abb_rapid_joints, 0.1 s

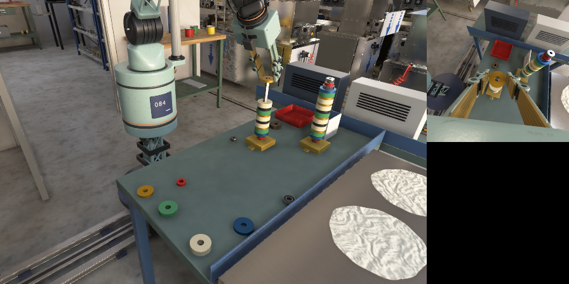R joints 4 29 116 43 54 43, 651 141 305, -10 57 -82, 98 18 0, 51. Torso joints 162. Camera 1252 -669 609, -63 58 -52, 67 75 2
MoveAbsJ [4.4,28.6,116.2,43.4,54.5,43.3], vmax, fine, tool0;
g_MoveTo 51.2;
Set_torso [162.2];

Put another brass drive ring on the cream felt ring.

MoveAbsJ [4.3,30.0,117.0,44.3,52.4,42.2], vmax, fine, tool0;
g_MoveTo 42.9;
